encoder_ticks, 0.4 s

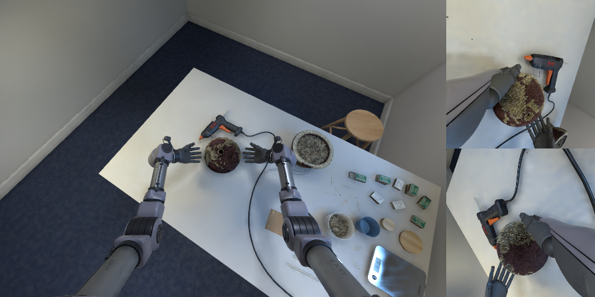R joints 19 1 59 56 -64 72, 546 -94 869, 19 98 -4, 29 -10 -95, 28, tips 56 104 75, 30 143 97, 5 151 106, -20 145 97, -44 120 88. L joints 19 2 60 56 -64 72, 547 100 870, 19 -98 -5, -30 -11 95, 29, tips 55 -104 74, 30 -143 97, 5 -153 102, -20 -144 98, -44 -120 89. Torso joints 689. Base. Head 0 68. Camera 217 0 1697, 37 0 -93, 0 -100 0
2262,2064,2720,2682,1321,2866,28,56,104,75,30,143,97,5,151,106,-20,145,97,-44,120,88,2260,2070,2728,2681,1319,2868,29,55,-104,74,30,-143,97,5,-153,102,-20,-144,98,-44,-120,89,689,0,0,2048,2047,2822

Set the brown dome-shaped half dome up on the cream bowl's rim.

2263,2059,2719,2678,1323,2867,28,56,104,75,31,143,97,5,154,101,-20,144,97,-44,122,86,2257,2064,2733,2671,1320,2874,29,55,-104,74,30,-143,97,5,-153,101,-20,-144,98,-44,-122,86,689,0,0,2048,2047,2822
